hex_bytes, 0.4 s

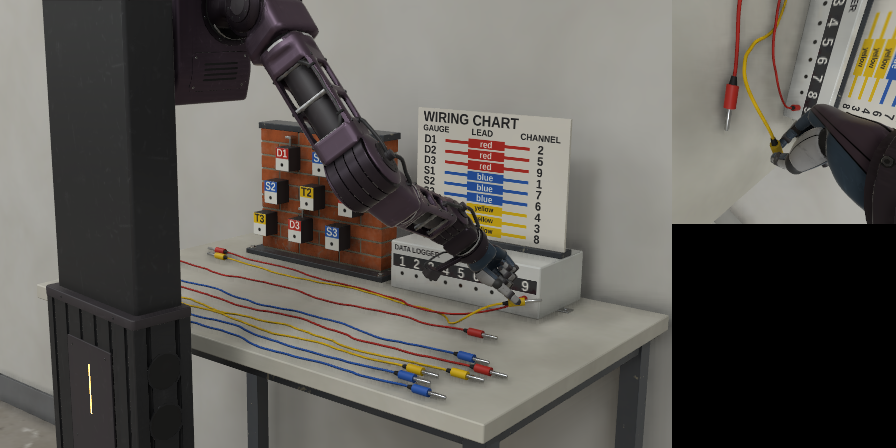R 308 491 1623, 70 66 -28, 16 23 96, 2, tips 12 29 104, 13 50 105, 6 38 53, -8 35 47, -18 35 43. Base. Camera 561, 0 22 98, 100 0 0

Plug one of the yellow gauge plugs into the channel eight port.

9549D669461F65A33FFFF800800800800800800800800800800800800800800800800800800
